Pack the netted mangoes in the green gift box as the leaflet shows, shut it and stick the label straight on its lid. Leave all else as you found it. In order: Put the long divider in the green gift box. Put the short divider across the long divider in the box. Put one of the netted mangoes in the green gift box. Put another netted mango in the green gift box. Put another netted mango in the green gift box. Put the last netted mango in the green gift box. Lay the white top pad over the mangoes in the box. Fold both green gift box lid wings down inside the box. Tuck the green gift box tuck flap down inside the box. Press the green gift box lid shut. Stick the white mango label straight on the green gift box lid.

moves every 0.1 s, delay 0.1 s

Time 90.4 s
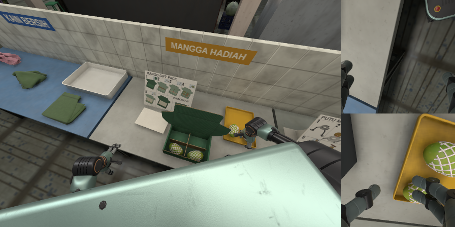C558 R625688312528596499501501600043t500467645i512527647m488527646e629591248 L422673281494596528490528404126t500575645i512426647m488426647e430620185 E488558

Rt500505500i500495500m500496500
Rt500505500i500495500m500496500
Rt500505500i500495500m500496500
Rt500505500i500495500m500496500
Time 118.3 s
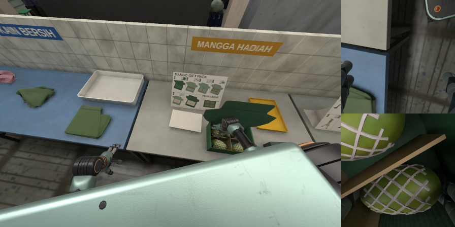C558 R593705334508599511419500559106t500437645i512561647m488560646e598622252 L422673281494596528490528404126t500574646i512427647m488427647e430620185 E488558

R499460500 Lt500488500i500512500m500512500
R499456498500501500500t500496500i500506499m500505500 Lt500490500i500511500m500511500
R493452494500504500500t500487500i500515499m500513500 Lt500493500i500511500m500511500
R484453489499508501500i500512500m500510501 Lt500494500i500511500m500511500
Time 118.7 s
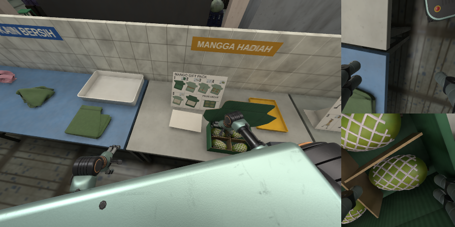C558 R592688333509599512421500561115t500434645i512566647m488565647e607615251 L422673281494596528490528404102t500561646i512441647m488441647e430620185 E488558

R465468482498515502500t500492500i500508500m500509500 Lt500494500i500511500m500511500
R448486478498521502500t500497500 Lt500494500i500511500m500511500
R438501484498523502500 Lt500493500i500511500m500511500
R438507496498523502500 Lt500492500i500511500m500511500
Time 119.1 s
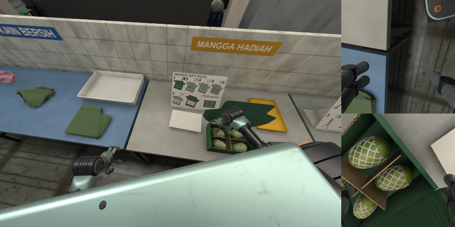C558 R576679326509599508436499577126t500425645i512574646m488574647e594623247 L421673281494596528490528404085t500555646i512453647m488453647e429620185 E488558

R442513514498523503500 Lt500491500i500512500m500512500
R447516531498524503500 Lt500491500i500512500m500512500
R456516546499524503500 Lt500491500i500512500m500512500
R466515554499524503500 Lt500492500i500511500m500511500
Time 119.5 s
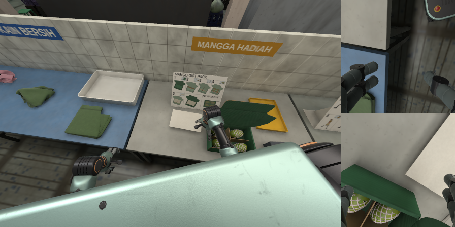C558 R553685335506600502467500594126t500425645i512574647m488574647e565631259 L422673281494596529490528404061t500545646i512467647m488467647e430620185 E488558

R476513558500524503500 Lt500489500i500506500m500506500
R482510558501524503500 Lt500488500i500505500m500505500
R479513546501523503500 Lt500488500
R471520527501523503500 Lt500496499i500505499m500504499
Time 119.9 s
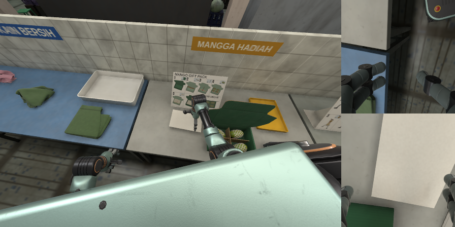C558 R540692360502600500506500600126t500425645i512574647m488574647e554624283 L422673281494596528490528404038t500530646i512475647m488475647e430620184 E488558

R475519509501517503500 Lt500490497i500509498m500509498
R487508501 Lt500497500i500499500m500500499
Li500497500m500498500
R501500498501500500500 Lt500501501
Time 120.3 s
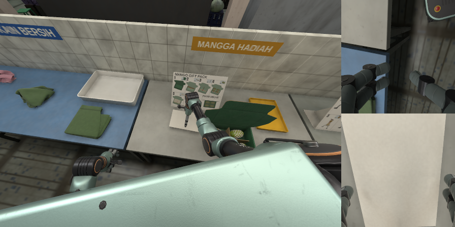C558 R534697363500600500521500598126t500425645i512574647m488574647e551622287 L422674280494596528490528404028t500524645i512480646m488480646e431620184 E488558

R502500499
hold
hold
hold
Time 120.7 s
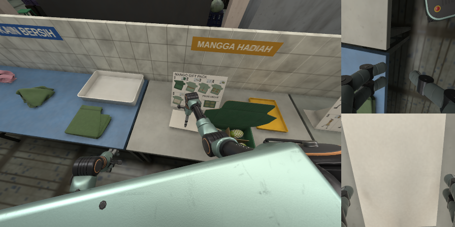C558 R534697363500600500521500598126t500425645i512574647m488574647e550622287 L422673281494596528490528404032t500525646i512476646m488477646e430620184 E488558

R502500499
L501498498
hold
L501499499
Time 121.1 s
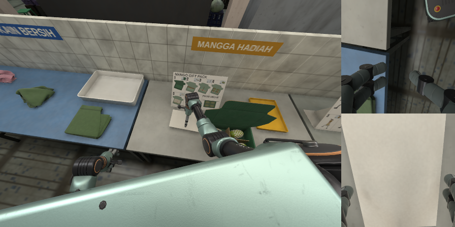C558 R534697363500600500521499598126t500425645i512574647m488574647e551622287 L422673280494596528490528404032t500525646i512476646m488477646e430620184 E488558

hold
hold
Rt500495497i500505497m500505497
Rt500485491i500515492m500515492
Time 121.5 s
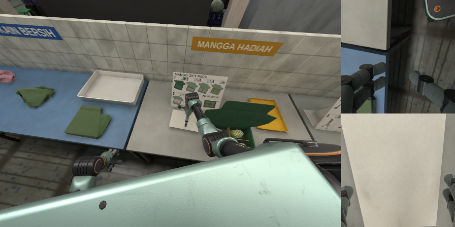C558 R534697363500600500521499598126t500423644i512576645m488576645e551622287 L422673280494596528490528404032t500525646i512476646m488477646e430620184 E488558

Rt500478484i500523486m500523486
Rt500478483i500524485m500523485
Ri500516488m500516488
hold
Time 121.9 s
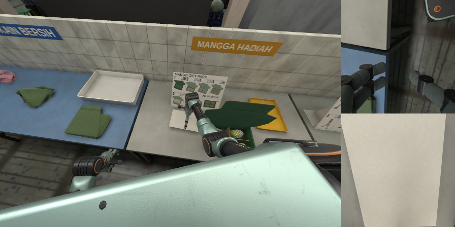C558 R534697363500600501521499598126t500401628i512600631m488599631e551622287 L422673280494596528490528404032t500525646i512476646m488477646e430620184 E488558

hold
hold
R500511499
R499523498
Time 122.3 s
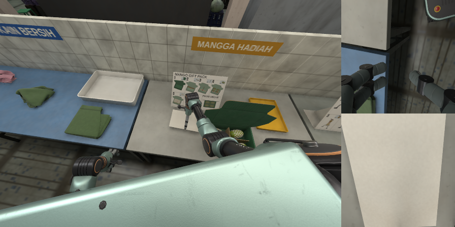C558 R534701363500600500521500598126t500398626i512601630m488602629e551622287 L422673280494596528490528404032t500525646i512476646m488477646e430620184 E488558

R499526498499500501500
R500523498
R501517499
R501512499
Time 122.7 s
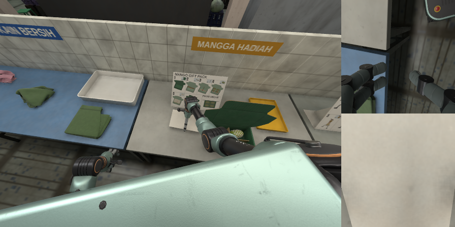C558 R534710362499600499521501598126t500398626i512601630m488602629e550620291 L422673280494596528490528404032t500525646i512476646m488477646e430620184 E488558

R501506499
hold
R500499499
Rt500504504i500495503m500495503
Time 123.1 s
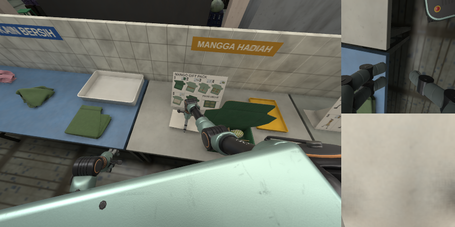C558 R534711363499600500521501598126t500398626i512601630m488602629e550619292 L422673280494596528490528404032t500525646i512476646m488477646e430620184 E488558

Rt500505505i500494504m500494504
Ri500494503m500494503
Rt500506505i500494503m500494503
Rt500507505i500495503m500494503
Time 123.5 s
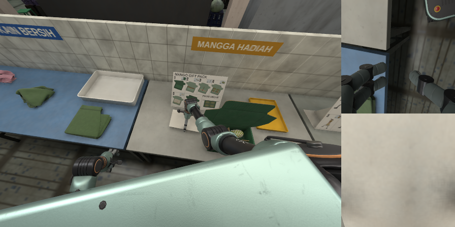C558 R534711363499600500521501598126t500403631i512594634m488594634e550619292 L422673280494596528490528404032t500525646i512476646m488477646e430620184 E488558

Rt500507505i500494504m500495504
Rt500506504i500495504m500495504
Rt500501500i500499500m500499500
Rt500503502i500498501m500498501
Rt500505503i500496502m500496501
hold
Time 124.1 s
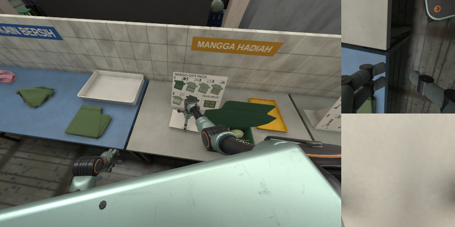C558 R534711363499600500521501598126t500408634i512591636m488591635e550619292 L422673280494596528490528404032t500525646i512476646m488477646e430620184 E488558

Rm500496502
hold
Rm500497502
hold
R500498499500501500500
R499486500500506500500
R497474501500512500500
R494473502499521500500
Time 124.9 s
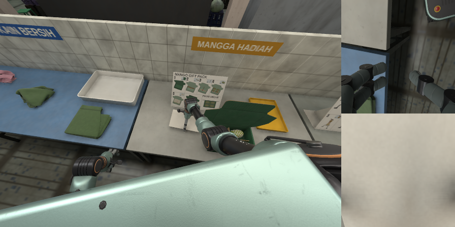C558 R533706363499600500529501596126t500408634i512590636m488591635e550620290 L422673280494596528490528404032t500525646i512476646m488477646e430620184 E488558

R491477503498529500500
R489482503499532500500
R488484503499534501500
R488486500499533501500
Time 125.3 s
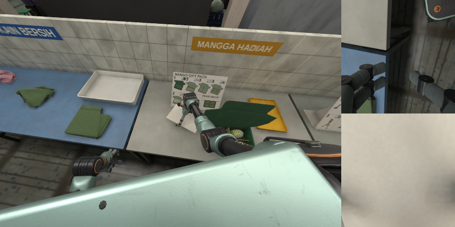C558 R529698364499600498563502578126t500408634i512590636m488591635e548620290 L422673280494596528490528404032t500525646i512476646m488477646e430620184 E488558

R487485498499534501500
R487486494499533501500
R488486490500534501500
R491487484500533501500
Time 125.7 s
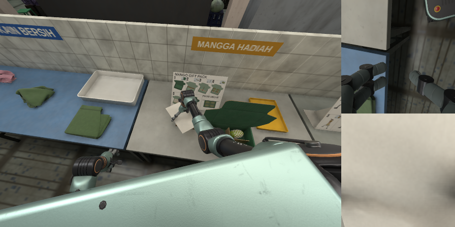C558 R523692363496600499594504533126t500408634i512590636m488591635e545621287 L422673280494596528490528404032t500525646i512476646m488477646e430620184 E488558

R493487478499534501500
R500488467499532501500
R507488457500527502500
R519489448500510503500
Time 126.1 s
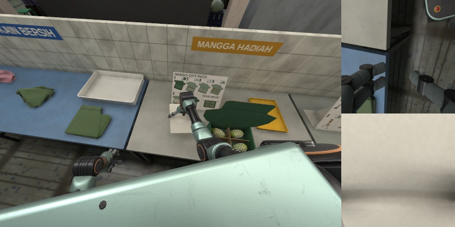C558 R523687350494600501599506488126t500408634i512590636m488591635e545627272 L422673280494596528490528404032t500525646i512476646m488477646e431620184 E488558

R529491447500490503500
R533494454500476502500
R530496465499469501500
R529497472499465501500
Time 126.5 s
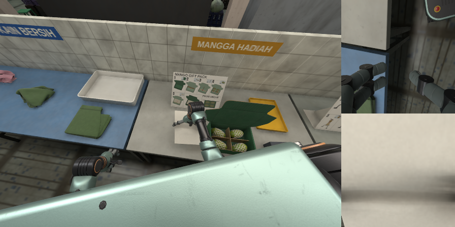C558 R534684332491600499598509515126t500408634i512590636m488591635e556632255 L422673281494596529490528404032t500525646i512476646m488477646e430620185 E488558

R528497477499466501500
R530497478499466501500
R531497480499466501500
R534497481499466501500
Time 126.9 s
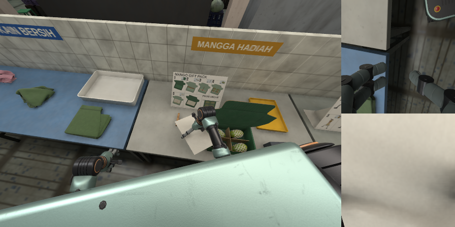C558 R547683322491599494580511560126t500408634i512590636m488591635e571631249 L422673281494596528490528404032t500525646i512476646m488477646e430620185 E488558

R538497481499466501500
R545497483499467501500
R551497485499467501500
R559496489499471500500
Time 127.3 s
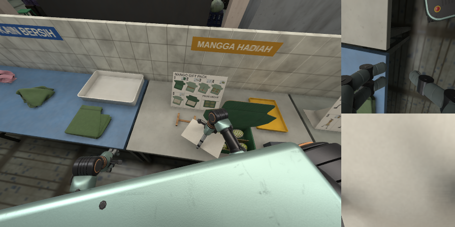C558 R562682316494599489547512587126t500408634i512590636m488591635e594624246 L422673281494596528490528404032t500525646i512476646m488477646e430620185 E488558

R565496492499476500500
R568496498499483500500
R567497502499489500500
R561500502500495500500
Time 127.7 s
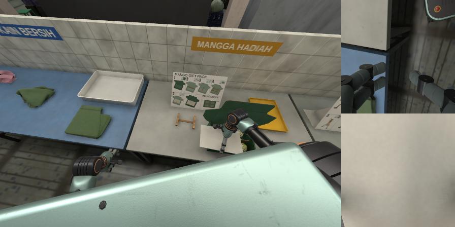C558 R592681314498599486515514598126t500408634i512590636m488591635e621602250 L422673281494596529490528404032t500525646i512476646m488477646e430620185 E488558

R553502500
R531501499
R511500499500500500500
hold
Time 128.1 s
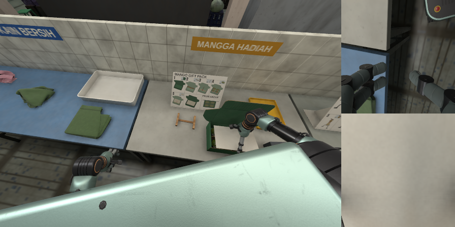C558 R607682314498599486514514598126t500408634i512590636m488591635e629590253 L422673281494596528490528404032t500525646i512476646m488477646e430620185 E488558

R498499499
hold
hold
R499499499
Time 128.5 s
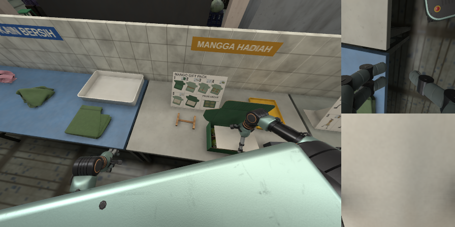C558 R607682314498599486514514598126t500408634i512590636m488591635e629590253 L422673281494596528490528404032t500525646i512476646m488477646e430620185 E488558

R498499498
hold
hold
hold
R502511510i500497502m500496503
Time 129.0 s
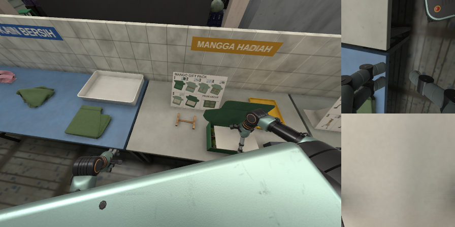C558 R607682314498599486514514598126t500408634i512590636m488591635e629590253 L422673281494596528490528404032t500525646i512476646m488477646e430620185 E488558

R503522518501500500500
R499524514
R499520506
R499516502
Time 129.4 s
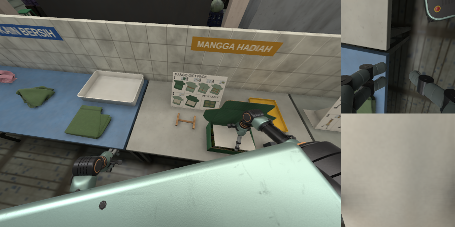C558 R608692319497599487514514598126t500408634i512590636m488590636e619604253 L422673281494596528490528404032t500525646i512476646m488477646e430620184 E488558

R500511500m500497502
R500505498t500501501i500499501m500499501
R499500496t500499499i500501499m500501499
R498493490t500498498i500502498m500502498
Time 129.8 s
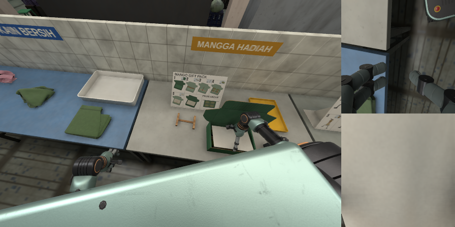C558 R608694319498599487514513598126t500408634i512591636m488591636e617606253 L422673281494596528490528404032t500525646i512476646m488477646e430620185 E488558

R497487483t500497497i500503498m500503498
R496490472
R495497467i500503499m500503499
R496505473i500502499
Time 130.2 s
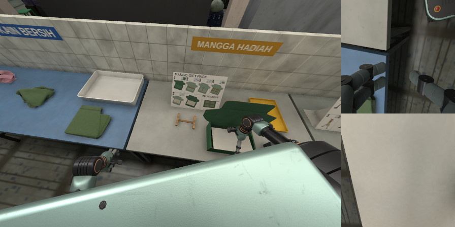C558 R606691309498599487514513598126t500405631i512594633m488594633e625597248 L422673281494596528490528404032t500525646i512476646m488477646e430620185 E488558

R497509486
R499507498
R500502506m500499500
R501501509
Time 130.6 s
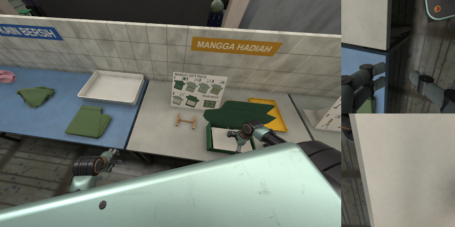C558 R606693308498599488514512598126t500405631i512596633m488596632e624598246 L422673281494596529490528404032t500525646i512476646m488477646e430620185 E488558

R502502510i500499501
R502502510
R501500510
R501499506
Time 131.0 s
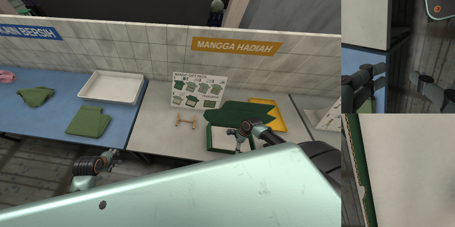C558 R606694311498599487514513598126t500405631i512595633m488594633e622601248 L422673281494596528490528404032t500525646i512476646m488477646e430620185 E488558

R500499502
Rm500501499
Ri500500499
R500498500m500502499 L499498503500500499500
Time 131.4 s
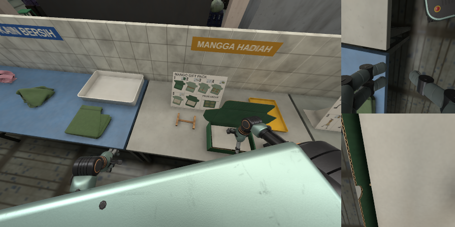C558 R607694312498599487514513598126t500405631i512595633m488594633e621602249 L422673281494596528490528404032t500525646i512476646m488477646e430620185 E488558

R500488500 L497491520498498495500
R498476499500499499500t500502502i500496502m500496503 L495483539495496491500
R489467500502495499500t500510508i500488508m500488508 L493477555494495488500
R476466500505490498500t500510508i500487509 L492475561493495487500
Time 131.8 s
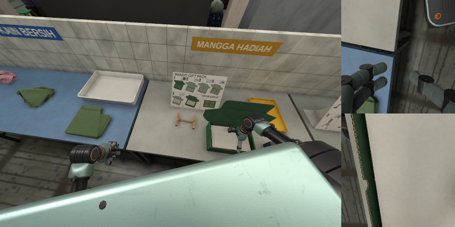C558 R604684312500599490509510599126t500409635i512588638m488589637e627593250 L420666298505597522499522403032t500525646i512476646m488477646e423626204 E488558

R459478498508485498500t500511508i500489508m500490507 L492474562493495486500
R445491496511482498500t500511507i500489507m500487508 L492473561494495485500
R439494496513481499500t500511507i500489505m500488507 L492473561495494485500
R438490496514480499500t500510505i500488504m500487505 L492472561495494486500
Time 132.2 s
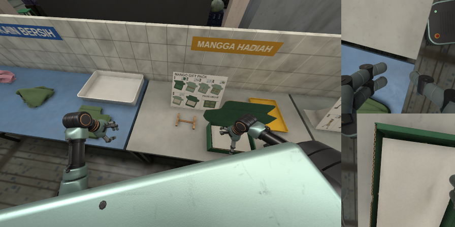C558 R582679311503600506484494598126t500422644i512574646m488576646e621601241 L418655324524596514511512401032t500525646i512476646m488477646e416626237 E488558

R440485495514479500500t500509503i500489502m500487502 L493472562495494486500
R443483494514478501500t500508501i500487500m500488500 L493473562495495485500
R450488494512480502500i500489500m500489500 L493476555496495486500
R456494493510484502500t500505500i500489500m500489500 L495479547498495488500
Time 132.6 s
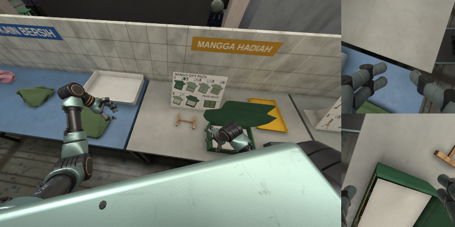C558 R559674309496597525456476587112t500431646i512560647m488561647e597617223 L415645348543590509519501402032t500525646i512476646m488477646e413613266 E488558

R474498495506491501500t500509500i500489500m500489500 L497487527499497494500
R491499497t500510500i500489500m500489500
R500500498501499501500t500510500i500489500m500489500 L501499499
Rt500509500i500489500m500489500
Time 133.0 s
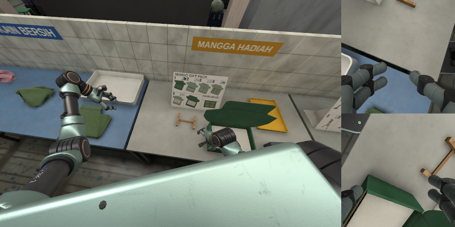C558 R555673308494596529451472583088t500442646i512547647m488548647e586620217 L415643353546588510521500402032t500525646i512476646m488477646e413607274 E488558

R501500499500500500500t500508500i500488500m500489500
Rt500509500i500488500m500489500
Rt500509500i500488500m500488500
R500499499t500510500i500488500m500488500
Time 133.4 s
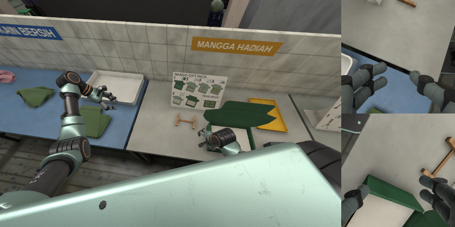C558 R554673308494596528451473583068t500451646i512535647m488537647e585620217 L415643353546588510521500402032t500525646i512476646m488477646e413608274 E488558

Rt500510500i500489500m500488500
Rt500509500i500494500m500494500
Rt500511500i500495500m500494500
Rt500512500i500498500
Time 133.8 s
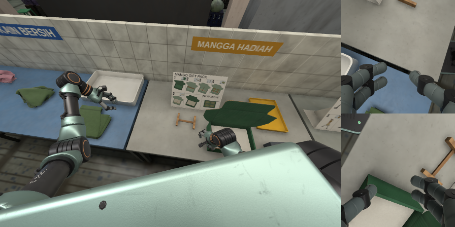C558 R554673308494596528452472583044t500465646i512525647m488526647e585620217 L415643353546588510521500402032t500525646i512476646m488477646e413608274 E488558

Rt500512500
Rt500503499i500497499m500496499
Rt500504500i500499500m500500499
Rt500503500 B499497499
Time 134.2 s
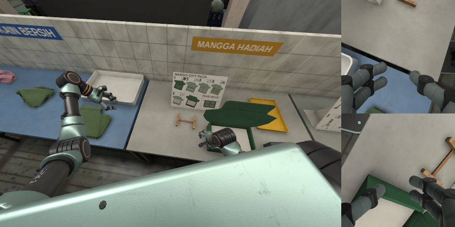C558 R554673308494596528452473583034t500472646i512523647m488523646e586620217 L415643353546588510521500402032t500525646i512476646m488477646e413608273 E488558

Rt500503500i500501500 B497490495
B494481489
B490470482
B487460477
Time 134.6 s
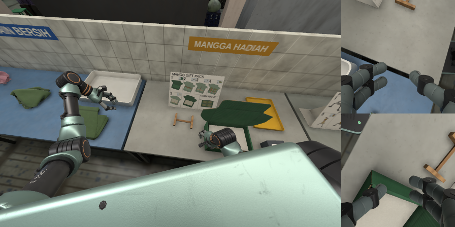C558 R556673308495596528451473583032t500475646i512524647m488524646e589620217 L416643353546588510521500402032t500525646i512476646m488477646e415608273 E488558

B484452472
L505497498 B482446468
B480440464
B478436462
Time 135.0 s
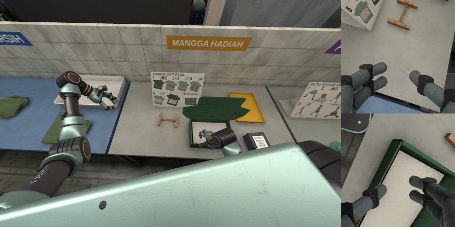C558 R555673308494596528451473583032t500475646i512524647m488524646e583620218 L415643353546588510521500402032t500525646i512476646m488477646e409608272 E488558

B477436462
B477435461
B478436462
B479438464
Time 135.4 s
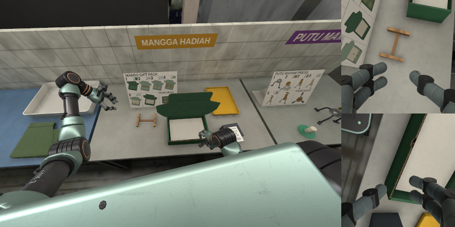C558 R554673308494596528452472583032t500475646i512524647m488524646e585620217 L415643353546588510521500402032t500525646i512476646m488477646e412608273 E488558

B480443466
B483449469
B486457474
B488464479
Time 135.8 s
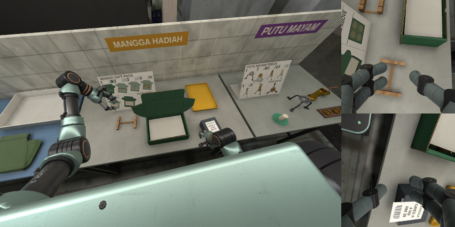C558 R554674308494596528452472583032t500475646i512524647m488524646e582620218 L414643353546589510521500402032t500525646i512476646m488477646e409608273 E488558

B491474485
B495484491
hold
hold
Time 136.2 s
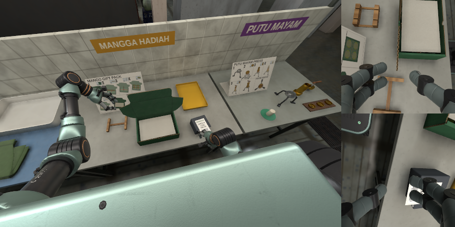C558 R553674309494596528452472583032t500475646i512524647m488524646e583620218 L414642353545589510521500402032t500525646i512476646m488477646e411608274 E488558

hold
hold
hold
hold
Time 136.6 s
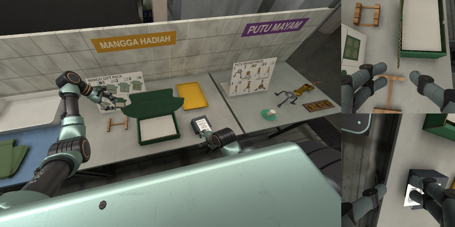C558 R555673308495596528451473583032t500475646i512524647m488524646e586620217 L415643353546588510521500402032t500525646i512476646m488477646e414608273 E488558

R491493517497502503500 L503509498
R479486537493503506500 L501520497
R473479553491504508500 L499518498
R475475560489505508500
